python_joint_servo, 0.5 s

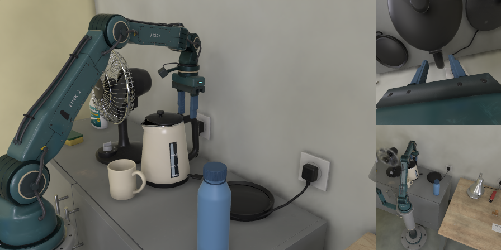R joints -16 40 65 -3 77 19, 540 160 203, -3 0 -100, 0 100 0, 50. Camera -115 -686 536, 58 74 -33, 79 -61 0
arm.servo_j([-0.279, 0.697, 1.131, -0.045, 1.337, 0.324])
arm.gripper.move(0.050)

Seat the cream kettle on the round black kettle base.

arm.servo_j([-0.277, 0.749, 1.239, -0.080, 1.248, 0.351])
